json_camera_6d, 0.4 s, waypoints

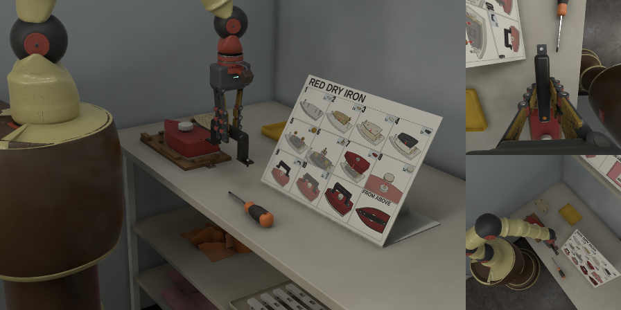R -9 -59 1693, -2 93 38, -84 19 -50, 26. Base. Camera 701, 1 -93 -37
{"arm": {"position": [-0.009, -0.059, 1.693], "rotation": [0.540, 0.327, -0.776, -0.842, 0.193, -0.505], "gripper": 0.026}, "base": [0.000, 0.000, 0.000]}

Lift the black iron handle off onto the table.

{"arm": {"position": [0.012, -0.002, 1.682], "rotation": [0.540, 0.307, -0.784, -0.842, 0.196, -0.503], "gripper": 0.000}, "base": [0.001, 0.000, 0.000]}
